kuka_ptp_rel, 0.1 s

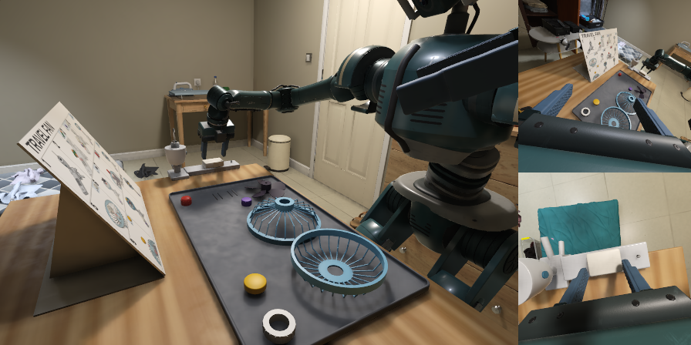R joints 46 66 -45 100 -126 102 104, 447 -464 65, 5 -35 -93, -99 -16 0, 61. L joints 32 54 19 117 -75 90 -9, 412 286 348, 51 -74 -44, -79 -60 9, 110. Torso joints 325. Base. Camera 632 473 362, -33 -87 -36, -94 35 2

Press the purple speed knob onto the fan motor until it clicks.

R: PTP_REL {A1 0.17, A2 0.31, A3 0.01, A4 2.57, A5 0.43, A6 0.13, A7 -1.56}
R: GRIP(41.9)
